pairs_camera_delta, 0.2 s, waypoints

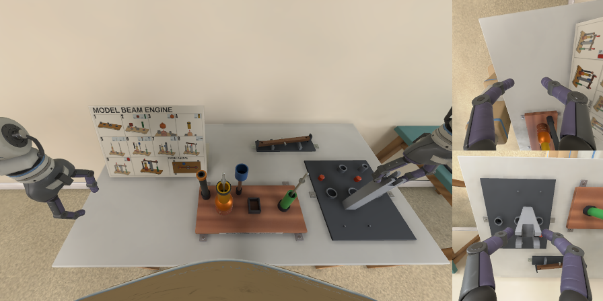R 441 76 446, 0 63 78, -100 -2 1, 48, tips 0 -33 146, 0 32 147. L -373 132 447, 0 62 78, 8 -78 62, 47, tips 0 32 146, 0 -31 147. Base. Head 0 52. Camera 1385, 0 -62 -79

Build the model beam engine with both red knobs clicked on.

R: position x=+0 y=+1 z=+1 rotation rx=+0.1 ry=+0.0 rz=+0.0 grip=+1 thumb thumb_x=+0 thumb_y=+0 thumb_z=+0 | L: position x=+0 y=+0 z=+0 rotation rx=+0.0 ry=+0.0 rz=+0.0 thumb thumb_x=+0 thumb_y=+0 thumb_z=+0 index index_x=+0 index_y=-1 index_z=+0 | base forward=+0 left=+0 turn_left=+0.0 | head pan=-0.1 tilt=+0.0
